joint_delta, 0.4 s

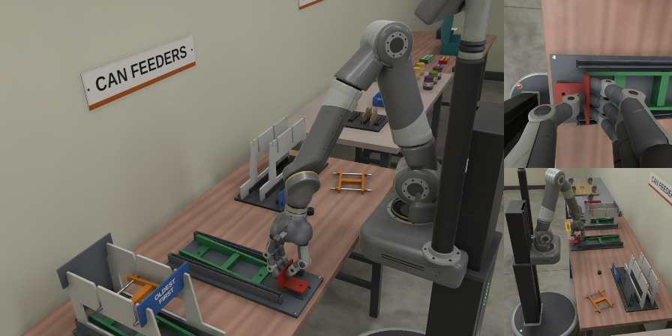R joints -13 11 36 141 -17 22 51, 315 293 881, 10 18 -98, 99 1 11, 0, tips 0 -14 175, 30 8 177, 0 9 177, -30 10 178. Torso joints 708. Base. Camera -256 1161 1748, 54 -70 -46, -81 -58 -7

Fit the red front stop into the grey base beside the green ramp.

R486508485505483485522500t500527485i500484492m500486493r500485493 B500500500
